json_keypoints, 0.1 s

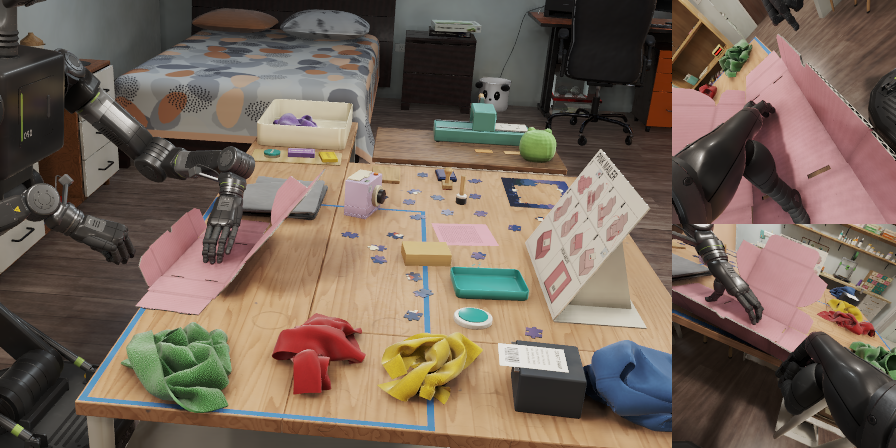R 351 -156 792, 15 37 -92, 98 9 20, 0, tips 21 44 80, 18 48 125, 6 44 75, -10 40 66, -22 39 60. L 500 61 737, 1 -2 -100, 0 100 -2, 96, tips 15 37 105, 21 -130 107, 4 -131 107, -12 -130 104, -31 -125 83. Base. Camera 1050 -1658 1523, -14 92 -37, 98 17 4
{"right": {"points": [333.0, -199.6, 901.9, 341.6, -156.7, 789.7, 361.1, -154.9, 793.7], "thumb": [21.4, 43.8, 80.3], "index": [17.6, 47.8, 124.6], "middle": [5.9, 43.6, 74.7], "ring": [-10.2, 40.1, 65.9], "little": [-22.4, 38.6, 59.8]}, "left": {"points": [499.0, 63.0, 856.6, 499.8, 119.1, 735.7, 500.4, 3.1, 737.5], "thumb": [14.8, 37.0, 105.2], "index": [21.2, -129.6, 106.8], "middle": [4.3, -131.4, 106.9], "ring": [-12.3, -130.4, 104.4], "little": [-30.8, -125.0, 83.5]}, "base": [0.0, 0.0, 0.000]}

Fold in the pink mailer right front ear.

{"right": {"points": [334.7, -199.2, 901.3, 343.2, -156.2, 789.2, 362.7, -154.5, 793.1], "thumb": [21.3, 43.9, 80.1], "index": [17.6, 48.0, 124.8], "middle": [5.9, 43.6, 74.6], "ring": [-10.2, 40.1, 65.8], "little": [-22.3, 38.7, 59.7]}, "left": {"points": [498.6, 62.3, 850.1, 498.5, 119.8, 729.9, 499.1, 3.8, 730.4], "thumb": [15.3, 36.0, 106.7], "index": [21.2, -129.7, 106.8], "middle": [3.3, -128.4, 109.9], "ring": [-12.2, -130.6, 104.3], "little": [-31.1, -125.4, 82.8]}}
